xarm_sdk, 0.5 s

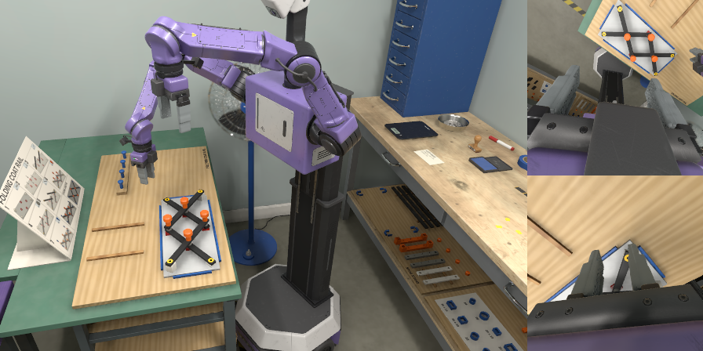R 483 -294 140, 0 1 -100, -83 -56 -1, 36. L 521 76 529, 0 0 -100, 0 -100 0, 94. Base. Camera 948 993 1001, -52 -66 -54, -79 61 2
right.set_servo_cartesian([483.0, -294.4, 140.0, -179.6, 0.3, -55.6])
right.set_gripper_position(323)
left.set_servo_cartesian([520.6, 75.7, 528.6, 179.9, 0.0, 0.0])
left.set_gripper_position(850)
base.move(0.0, 0.0, 0.0)

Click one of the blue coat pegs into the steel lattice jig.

right.set_servo_cartesian([462.3, -458.9, 139.4, -179.9, -0.1, -67.0])
left.set_servo_cartesian([520.6, 75.3, 528.7, 180.0, 0.0, 0.0])
